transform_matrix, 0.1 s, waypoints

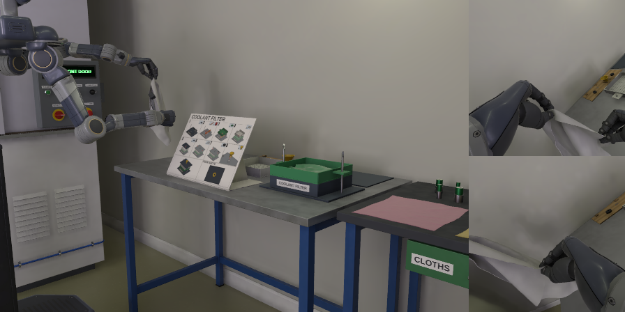R 666 -89 1110, 34 94 -9, 94 -34 0, 0, tips 13 40 125, 21 46 124, 3 47 125, -13 47 122, -27 49 109. L 660 -26 1292, 49 -18 -85, -80 29 -53, 0, tips 14 -39 124, 22 -51 126, 9 -54 127, -13 -47 122, -28 -49 109. Base. Camera -513 -1880 1270, 67 72 -17, 73 -68 -1
right matrix: 0.030 0.939 0.342 0.666 0.083 -0.343 0.936 -0.089 0.996 0.001 -0.088 1.110; gripper: 0.000; thumb: 0.013 0.040 0.125; index: 0.021 0.046 0.124; middle: 0.003 0.047 0.125; ring: -0.013 0.047 0.122; little: -0.027 0.049 0.109
left matrix: -0.342 -0.799 0.495 0.660 -0.940 0.289 -0.183 -0.026 0.003 -0.527 -0.850 1.292; gripper: 0.000; thumb: 0.014 -0.039 0.124; index: 0.022 -0.051 0.126; middle: 0.009 -0.054 0.127; ring: -0.013 -0.047 0.122; little: -0.028 -0.049 0.109
base: 0.000 0.000 0.000

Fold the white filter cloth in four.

right matrix: 0.028 0.938 0.346 0.666 0.093 -0.347 0.933 -0.089 0.995 0.006 -0.097 1.109; gripper: 0.001; thumb: 0.022 0.085 0.096; index: 0.017 0.023 0.111; middle: 0.006 0.034 0.118
left matrix: -0.349 -0.796 0.494 0.659 -0.937 0.295 -0.186 -0.026 0.003 -0.528 -0.849 1.293; thumb: 0.021 -0.082 0.098; index: 0.018 -0.026 0.113; middle: 0.005 -0.039 0.118; ring: -0.013 -0.048 0.122
